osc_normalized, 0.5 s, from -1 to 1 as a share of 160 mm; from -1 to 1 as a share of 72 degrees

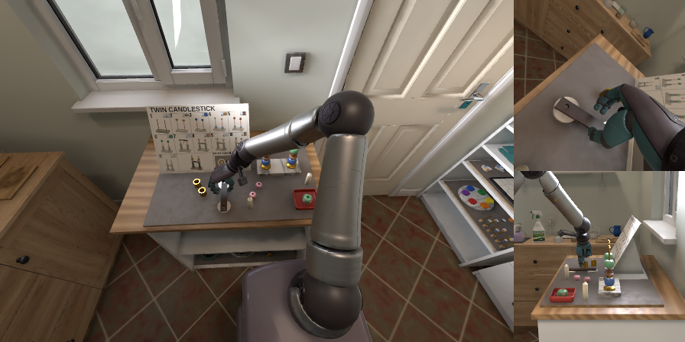R 474 254 61, 0 0 -100, -2 100 0, 33, tips 15 24 124, 24 72 125, 6 71 125, -10 40 66, -21 39 59. Base. Head -4 52. Camera 18 149 753, 62 -5 -78, -7 -100 0

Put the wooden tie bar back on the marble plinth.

[-0.003, -0.001, -0.024, -0.001, 0.000, -0.006, 0.18, 0.000, -0.007, -0.006, 0.000, 0.001, -0.006, 0.000, -0.001, -0.006, 0.000, 0.000, 0.000, 0.000, 0.000, 0.000, 0.000, 0.000, 0.000, 0.000, 0.000]
